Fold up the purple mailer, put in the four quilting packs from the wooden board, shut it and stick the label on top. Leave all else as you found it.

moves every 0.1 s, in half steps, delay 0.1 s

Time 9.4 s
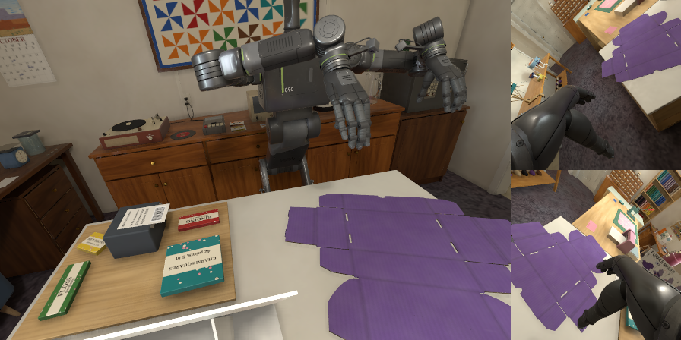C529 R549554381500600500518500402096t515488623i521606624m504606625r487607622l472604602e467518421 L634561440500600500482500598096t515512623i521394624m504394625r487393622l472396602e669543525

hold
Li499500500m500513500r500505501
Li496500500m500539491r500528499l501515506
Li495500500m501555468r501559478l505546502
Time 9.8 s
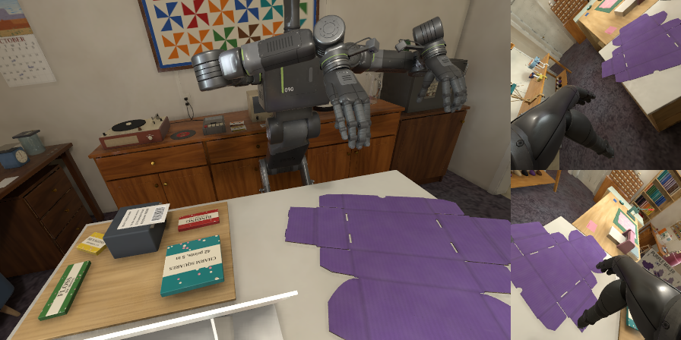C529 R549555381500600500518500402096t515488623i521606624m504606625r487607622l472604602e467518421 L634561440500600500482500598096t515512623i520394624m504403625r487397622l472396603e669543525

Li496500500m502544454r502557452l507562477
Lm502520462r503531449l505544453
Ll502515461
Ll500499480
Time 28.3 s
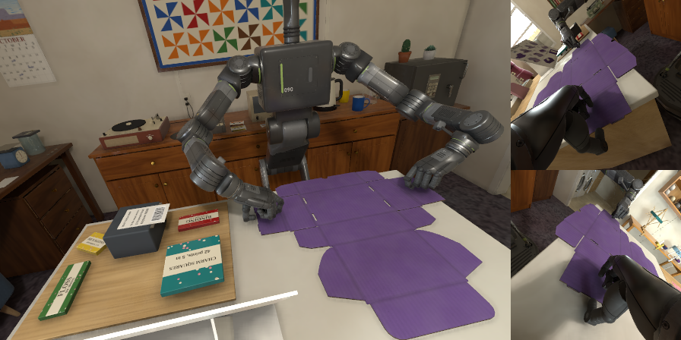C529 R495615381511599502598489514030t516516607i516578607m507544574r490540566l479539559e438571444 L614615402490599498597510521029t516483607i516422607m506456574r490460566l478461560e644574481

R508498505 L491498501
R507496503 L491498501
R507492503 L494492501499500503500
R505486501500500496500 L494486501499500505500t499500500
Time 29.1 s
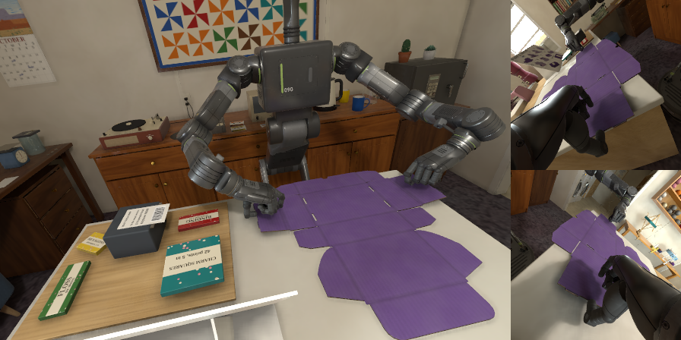C529 R496610381519598502597481514031t517515607i516578607m507544574r490540566l479539559e437571444 L612610402481598496596519521032t516486608i516422607m506456574r490460566l478461560e644574481

R516458507505500469500 L484458500494502529500
R519458507505500462500e502508503 L480458498492502537500t500496498
R522460505506498459500 L477462497492500540500t500496498
R522466505506498459500t500504498 L476468498492500540500t500496498
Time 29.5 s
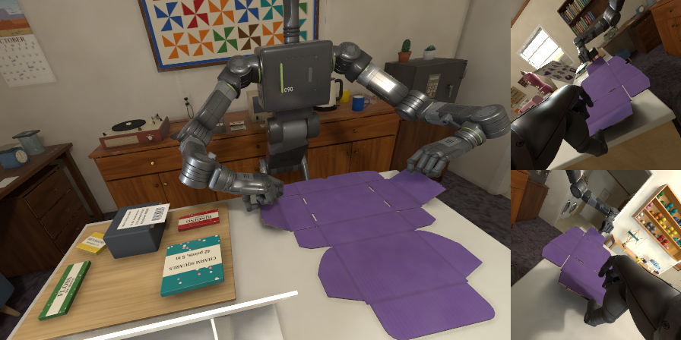C529 R499601382541591505590459513030t516516607i516578607m507544574r490540566l479539559e437572445 L610601401460591491589541520030t516484607i516422607m506456574r490460566l478461560e643575482

R525474506506500459500t500503499 L473474498492502540500
R527478507507500458500 L473480498493502542500
R527486507507500461500t499500500 L473488498492500540500
R527494507506498464500t499499500 L470496497494500536500t500502500
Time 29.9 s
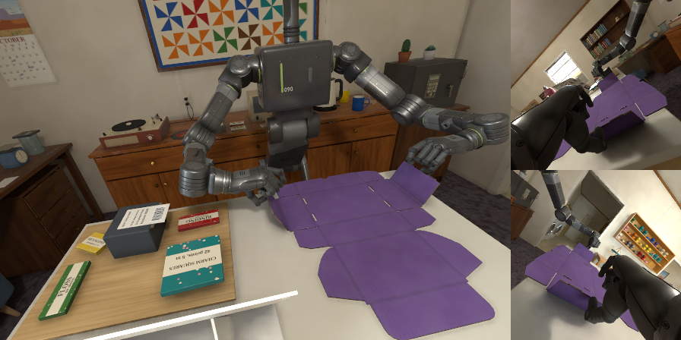C529 R504595382564576509575435511026t516519606i516578607m507544574r490540566l479539559e441577446 L604595400437576486575565516026t516480605i516422607m506456574r490460566l478461560e639580482

R533502508505498474500 L465504496495500526500t500503501
R540508508504500484500t500496501 L459508494498500515500t500504501
R542510507 L458510493500500507500t500506501
R539500507500500496500t501497501 L464498494t500503501e489508497
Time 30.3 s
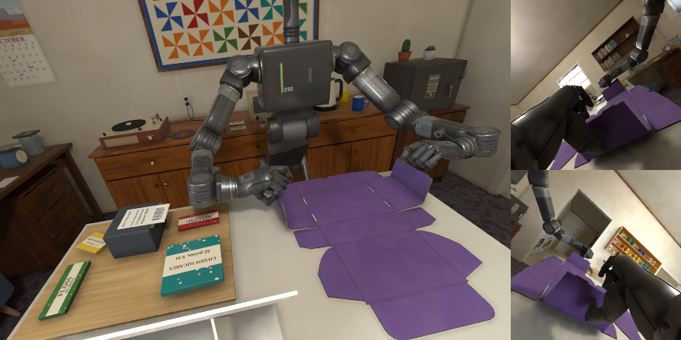C529 R512596384573567511567426509029t515517607i516578607m507544574r490540566l479539559e445581447 L597596399428568485566574515029t516483607i516422607m506456574r490460566l478461560e634584481

R526496508 L474498499e496502498
R509498506498500501500t500498500 L492498502
R481498500497500511500 L518498506501500490500
R459502494497500523500 L538500510504500479500t501500500
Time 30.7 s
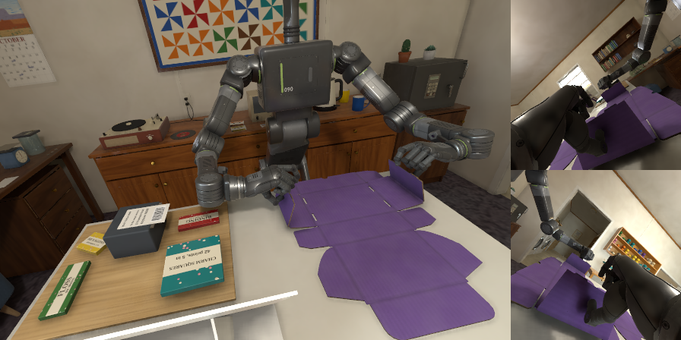C529 R513596384572569510568428510031t515515607i516578607m507544574r490540566l479539559e446581447 L595596399429569485567572515031t515485607i516422607m506456574r490460566l478461560e635584481

R445506491495500531500t501500500 L554506512506500468500
R441512491494500536500e462462490 L559512513509500464500
R438516491493500539500t501501499 L562516514508500460500t500499499
R446514484493500539500t500501499 L557514505508500460500
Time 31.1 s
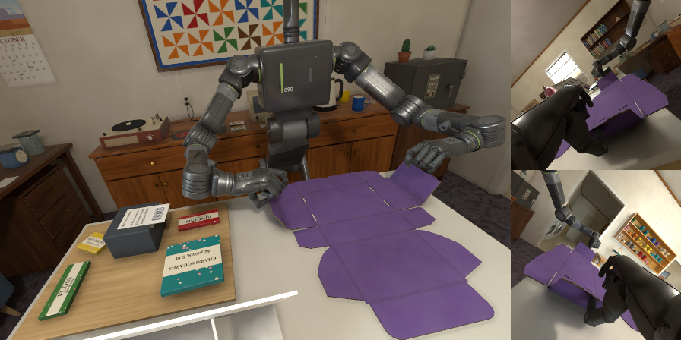C529 R501599382553585507584447513031t516515607i516578607m507544574r490540566l479539559e438575446 L607599401448585489583553518031t516485607i516422607m506456574r490460566l478461560e642578482

R477500453495500538500 L539500465508500463500t500499500
R508484420496500535500 L521486422508500467500
R531490416496502528500 L502492410507500473500
R533508431497502523500 L494508424504498476500
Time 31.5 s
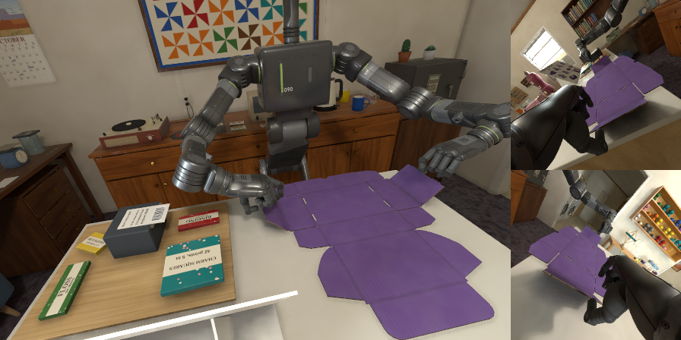C529 R500599369532595505594468513030t516516607i516578607m507544574r490540566l479539559e447564434 L614599389469595494593532521030t516484607i516422607m506456574r490460566l478461560e638566468

R532520448497502518500 L489518439503498482500
R534520456494502518500 L484520447501498483500
R546528472494502518500 L467526457501500483500
R560534487496500516500 L449536470501500483500
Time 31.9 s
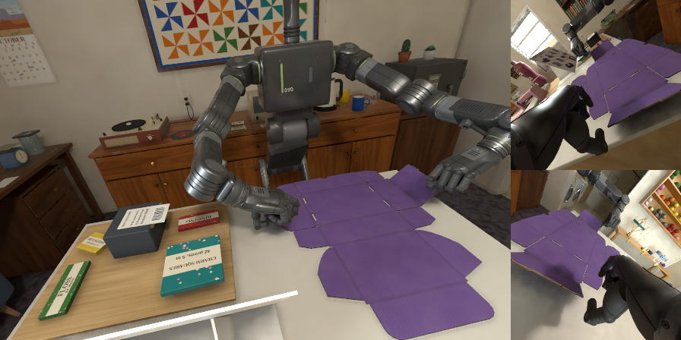C529 R506604359520598503597480513030t516516607i516578607m507544574r490540566l479539559e462558426 L610604378480598496595520522030t516484607i516422607m506456574r490460566l478461560e628558456

R567540499498498515500 L439540476502502485500
R562536502497498514500 L441538480502502485500
R542524503496498509500 L459522487
R515506502
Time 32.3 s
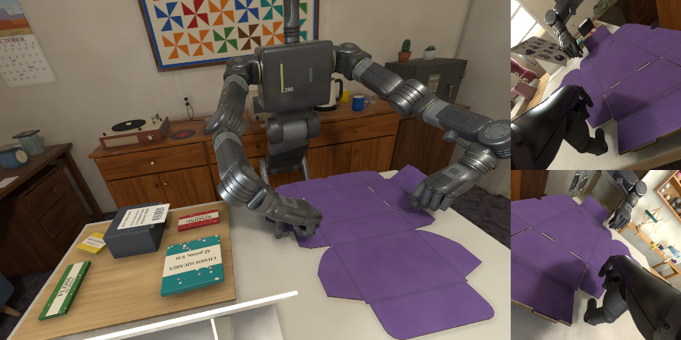C529 R517611358511599502598489514030t516516607i516578607m507544574r490540566l479539559e471558425 L600612373489599498597511521030t516484607i516422607m506456574r490460566l478461560e620558452

L499498503
R500496504500500500500
hold
hold
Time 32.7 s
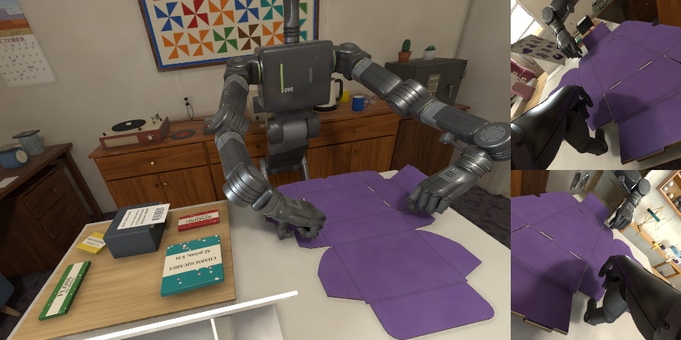C529 R518612358510599501598490515030t516516607i516578607m507544574r490540566l479539559e473557425 L600612373490599498597510521030t516484607i516422607m506456574r490460566l478461560e618558451

hold
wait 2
R500496507 L498494508
hold
R499496505
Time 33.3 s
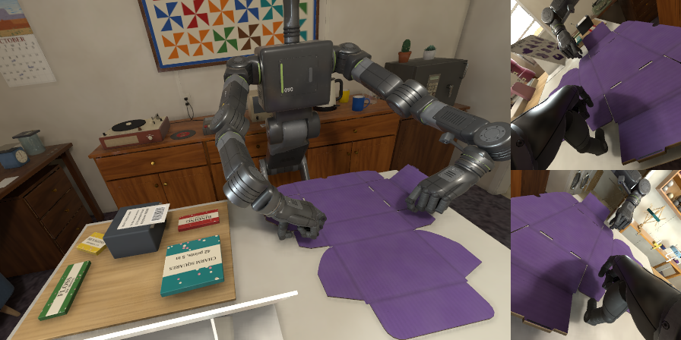C529 R518612358510599501598490515030t516516607i516578607m507544574r490540566l479539559e472557425 L600612373490599498597510521030t516484607i516422607m506456574r490460566l478461560e619558451

hold
hold
R503510505492502498500 L494510501486500497500
R509520506486502497500 L489522502473498493500e540554546
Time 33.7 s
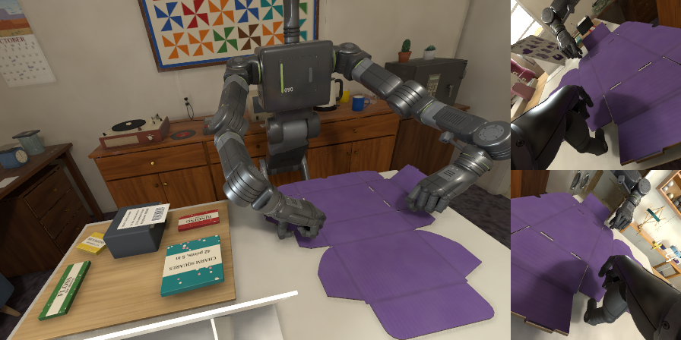C529 R518612358511599499598489514030t516516607i516578607m507544574r490540566l479539559e471559426 L599612373491599495597510521030t516484607i516422607m506456574r490460566l478461560e621561453

R507518508490502499500 L489518504476498496500
R509502506 L490504503
R507498503 L491498501
R507500503 L490500499500500500500
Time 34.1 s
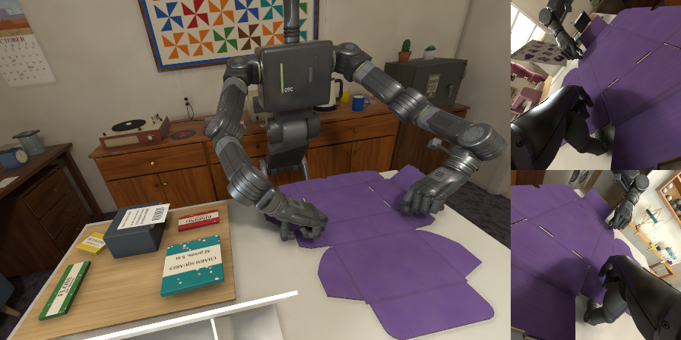C529 R520615359511599495598490514030t516516607i516578607m507544574r490540566l479539559e468563427 L598615373493599485597511520030t516484607i516422607m506456574r490460566l478461560e625567458

R507498503499500498500 L490498499
R506498506 L491498501
R505498504
R505498504t500501500 Lt499499499
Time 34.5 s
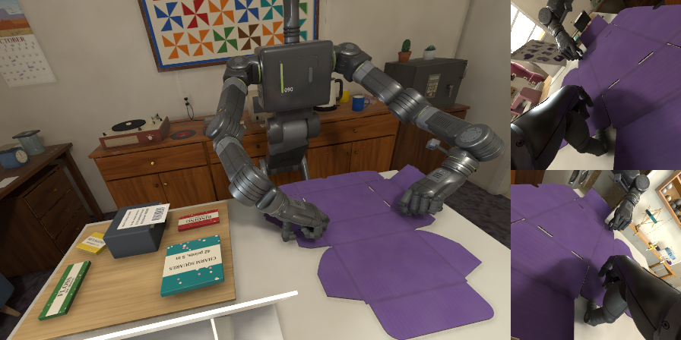C529 R521615359511599494598489514031t516515607i516578607m507544574r490540566l479539559e468563428 L597615372493599485597510521031t516485608i516422607m506456574r490460566l478461560e624567458

hold
Lt499498499
Rt499502499
R504494502504500500500 L496492500507500503500
R505486501511500496500 L496484498520500509500t500498499
R507474500514502489500 L493474497522498517500t500498499
